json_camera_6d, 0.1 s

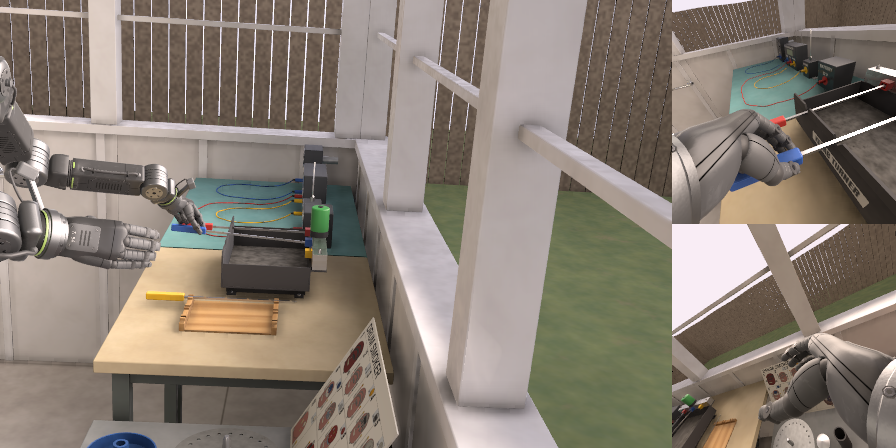R -296 16 1110, 18 8 98, 97 13 -19, 64, tips 13 1 105, 18 78 106, 3 78 105, -10 78 102, -23 79 90. L -359 12 2057, 46 85 27, 4 29 -96, 11, tips 13 -23 104, 20 -47 106, 6 -47 105, -9 -36 47, -18 -35 43. Base. Camera 753, 7 -95 -29
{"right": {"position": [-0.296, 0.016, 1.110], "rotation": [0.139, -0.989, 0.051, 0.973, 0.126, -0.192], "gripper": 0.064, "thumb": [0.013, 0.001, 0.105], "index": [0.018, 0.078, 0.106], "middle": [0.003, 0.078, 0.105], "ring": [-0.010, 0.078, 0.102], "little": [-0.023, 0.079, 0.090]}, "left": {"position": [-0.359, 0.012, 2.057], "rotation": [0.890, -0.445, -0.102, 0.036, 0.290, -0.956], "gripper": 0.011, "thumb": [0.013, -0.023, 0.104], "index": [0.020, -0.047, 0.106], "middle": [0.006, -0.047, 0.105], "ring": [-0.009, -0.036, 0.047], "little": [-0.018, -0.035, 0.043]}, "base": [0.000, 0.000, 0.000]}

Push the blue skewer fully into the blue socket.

{"right": {"position": [-0.296, 0.016, 1.110], "rotation": [0.139, -0.989, 0.051, 0.973, 0.127, -0.192], "gripper": 0.065, "thumb": [0.013, 0.001, 0.105], "index": [0.018, 0.077, 0.106], "middle": [0.003, 0.077, 0.105], "ring": [-0.010, 0.078, 0.102], "little": [-0.023, 0.080, 0.090]}, "left": {"position": [-0.358, 0.018, 2.058], "rotation": [0.877, -0.469, -0.108, 0.036, 0.287, -0.957], "gripper": 0.000, "thumb": [0.016, -0.050, 0.094], "index": [0.017, -0.035, 0.100], "middle": [0.004, -0.035, 0.098], "ring": [-0.009, -0.036, 0.047], "little": [-0.018, -0.035, 0.043]}, "base": [0.000, 0.000, 0.000]}
